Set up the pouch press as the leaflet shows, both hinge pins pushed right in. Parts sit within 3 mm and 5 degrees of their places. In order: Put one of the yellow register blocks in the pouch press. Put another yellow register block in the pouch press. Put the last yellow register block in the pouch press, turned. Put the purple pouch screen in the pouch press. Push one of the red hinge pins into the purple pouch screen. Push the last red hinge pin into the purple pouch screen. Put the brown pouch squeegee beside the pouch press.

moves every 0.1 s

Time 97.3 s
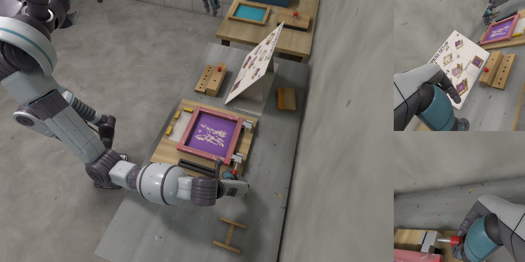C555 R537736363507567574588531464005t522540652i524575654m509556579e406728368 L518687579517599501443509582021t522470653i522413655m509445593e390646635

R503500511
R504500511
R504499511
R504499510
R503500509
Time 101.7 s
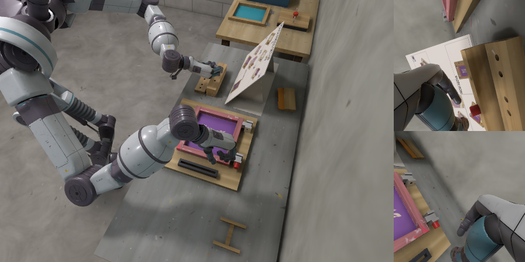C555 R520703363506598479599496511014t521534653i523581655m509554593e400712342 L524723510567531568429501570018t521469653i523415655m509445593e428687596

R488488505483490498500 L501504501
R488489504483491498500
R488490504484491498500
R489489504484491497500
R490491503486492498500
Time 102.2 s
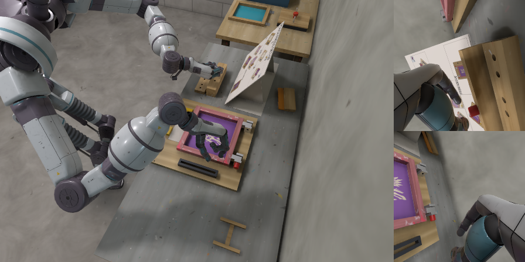C555 R514697364516587454596497527014t521534653i523581655m509554593e396707334 L524723510567530568429501570018t521469653i523415655m509445593e428688596

R492493502490494498500
R496496501495496499500
R498499501497498500500
hold
R500500500
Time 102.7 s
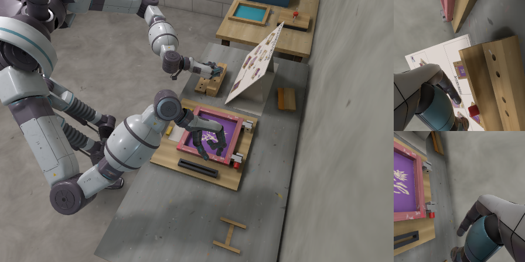C555 R513695364519583448595499532014t521534653i523581655m509554593e394705332 L524723510567530568429501570018t521469653i523415655m509445593e428688596

hold
hold
L503506504500501500500
L507513509501501500500
L508515511
L506511508
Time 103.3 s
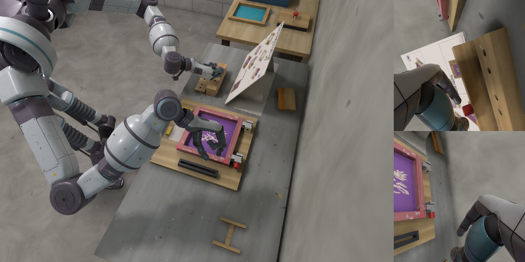C555 R513695364519583448595499532014t521534653i523581655m509554593e394705332 L526727512568529567429501571018t521469653i523415655m509445593e426688597

L504507504
L502504502
hold
hold
hold
Lt500497500i500503500
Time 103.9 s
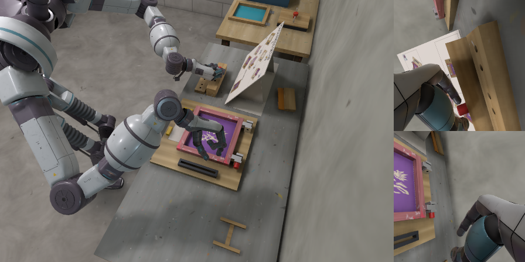C555 R513695364519583448595499532014t521534653i523581655m509554593e394705332 L527729514568529567429501571018t521468653i523416655m509445593e426689597

Lt500493500i501506500
Lt500490500i501509500
Lt500490500i501510500
Lt500496499i500504499m500500499
Lt501490496i502510496m500500496
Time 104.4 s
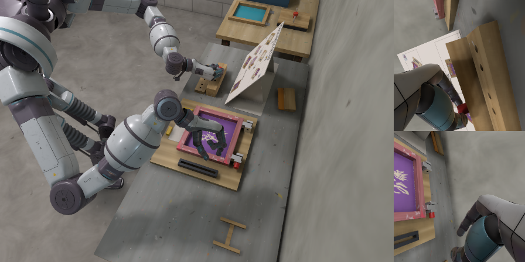C555 R513695364519583448595499532014t521534653i523581655m509554593e394705332 L527729514568529567429501571006t521461653i523423655m509445593e426689597

Lt502482493i503517493
Lt502481494i503518494m500500496
Li503518494m500500496
Lm500500496
Lm500500496
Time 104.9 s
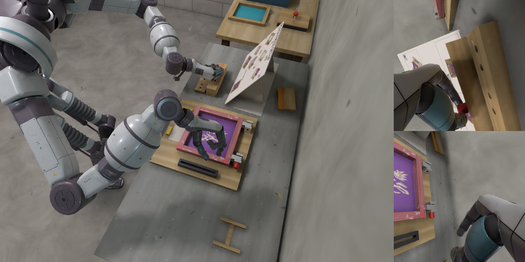C555 R513695364519583448595499532014t521534653i523581655m509554593e394705332 L527729514568529567429501571004t522459653i524424654m509445586e426689597

Lm500500496
L500494500e502494502
L500483500m500500496e503490503
L500473500e504487505
L499471499e504488505
